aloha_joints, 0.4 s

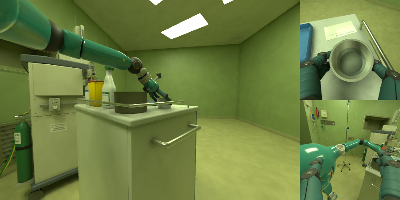R joints 86 31 6 100 131 -91 61, 366 -50 1258, -52 85 -7, 84 52 14, 126, tips 0 -75 146, 12 74 147, -12 74 147. L joints 99 99 -82 95 -84 34 -86, 641 433 959, 69 -16 -70, -28 -96 -6, 75, tips 0 50 145, 12 -45 147, -12 -40 146. Torso joints 403. Camera 163 64 999, 71 70 -5, 70 -71 0
[1.733, 1.730, -1.434, 1.658, -1.460, 0.599, -1.508, 0.60, 0.000, 0.050, 0.145, 0.012, -0.045, 0.147, -0.012, -0.040, 0.146, 1.510, 0.546, 0.110, 1.742, 2.292, -1.580, 1.065, 1.00, 0.000, -0.075, 0.146, 0.012, 0.074, 0.147, -0.012, 0.074, 0.147, 0.403]

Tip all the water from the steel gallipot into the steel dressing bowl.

[1.739, 1.732, -1.428, 1.658, -1.457, 0.609, -1.510, 0.45, 0.000, 0.035, 0.145, 0.012, -0.034, 0.146, -0.012, -0.031, 0.146, 1.509, 0.546, 0.111, 1.743, 2.293, -1.580, 1.065, 1.00, 0.000, -0.075, 0.146, 0.012, 0.074, 0.147, -0.012, 0.074, 0.147, 0.403]
